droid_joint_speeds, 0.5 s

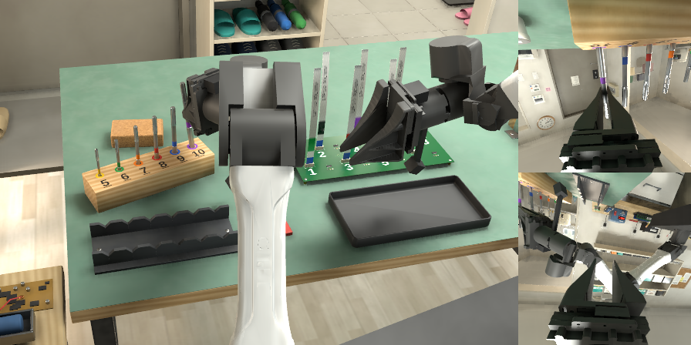R joints 22 11 131 -34 28 -22, 391 -11 169, 8 99 -15, -99 7 -10, 29. L joints 23 46 90 -33 127 10, 670 147 113, 95 26 -19, -27 96 -3, 9. Camera -244 478 721, 71 -37 -60, -43 -90 5

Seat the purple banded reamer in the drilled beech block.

[0.00, 0.00, 0.00, 0.00, 0.00, 0.00, 0.61, 0.04, -0.03, 0.07, 0.06, 0.02, 0.02, 1.00]
